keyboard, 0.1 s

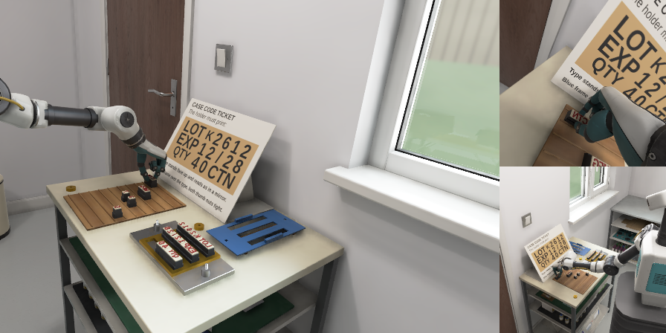R -271 423 1017, 0 100 0, 75 0 66, 3, tips 15 34 124, 16 61 125, 7 43 71, -10 40 62, -21 39 57. Base. Camera 458, 4 33 94, 99 -11 0

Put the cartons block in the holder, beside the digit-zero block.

> x3 middle 0 0 -1 ring 0 0 -2
